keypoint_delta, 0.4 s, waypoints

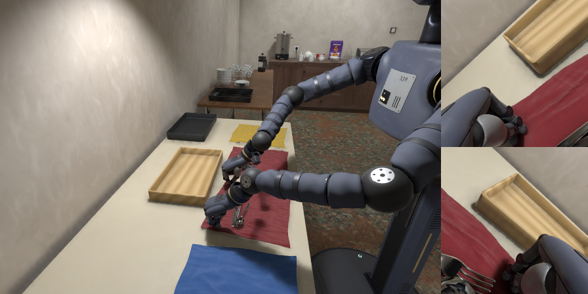R 39 595 865, -2 100 0, -99 -3 12, 0, tips 15 51 121, 24 48 125, 5 38 120, -10 42 57, -22 41 52. L -13 595 647, -2 100 0, 97 2 -25, 0, tips 15 -53 123, 24 -48 125, 5 -39 120, -10 -42 56, -22 -42 51. Base. Camera 1409, 0 44 90, 100 1 0

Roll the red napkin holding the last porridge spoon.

R500498500t505526484i494484492m499493495r500502499l500500499 L499498499501500500501500500t505470483i493517492m498509494r500500499l500500500 B500500500
